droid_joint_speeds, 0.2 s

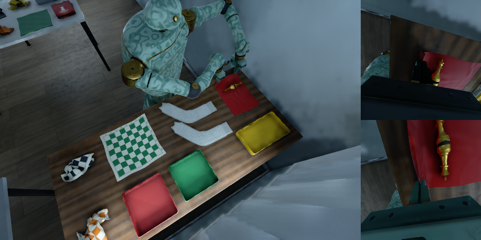R joints 82 -22 -96 73 -148 93 5, 388 227 54, 20 17 -97, 89 -43 11, 2. L joints 93 75 -103 112 97 -71 -56, 461 371 53, 17 -9 -98, 89 -42 19, 2. Torso joints 257. Base. Camera 587 -554 1005, -24 35 -91, 83 56 0

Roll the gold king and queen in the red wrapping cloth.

[0.21, 0.11, 0.13, 0.09, 0.13, 0.10, -0.12, 0.97, 0.16, -0.11, 0.11, -0.05, 0.24, -0.28, 0.11, 0.97, 0.000, 0.000, 0.000, 0.00]
